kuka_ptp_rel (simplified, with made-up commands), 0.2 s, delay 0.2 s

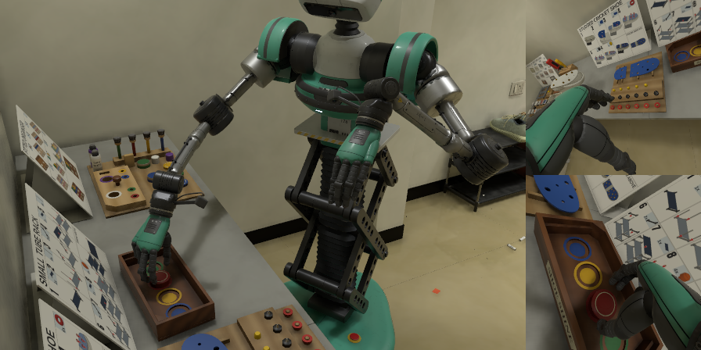R joints 54 22 -53 54 42 -46 12, 663 -168 52, 1 -1 -100, 97 24 1, 59, tips 15 10 124, 24 84 126, 6 83 126, -10 40 66, -22 39 59. L joints 37 49 -18 128 45 -100 39, 457 229 314, 0 0 -100, -100 0 0, 96, tips 15 12 123, 21 -106 124, 4 -106 125, -13 -107 122, -28 -104 102. Torso joints 308. Base. Camera 1344 621 844, -73 -50 -46, -57 82 -1

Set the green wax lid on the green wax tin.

R: PTP_REL {A1 -3.31, A2 -2.93, A3 8.62, A4 -0.09, A5 -5.35, A6 -2.20, A7 -3.74}
R: GRIP(59.1)
R: SET_little({little_x -0.2, little_y 0.0, little_z 1.0})
L: PTP_REL {A1 -0.18, A2 0.04, A3 0.00, A4 -0.01, A5 -0.06, A6 0.15, A7 -0.01}
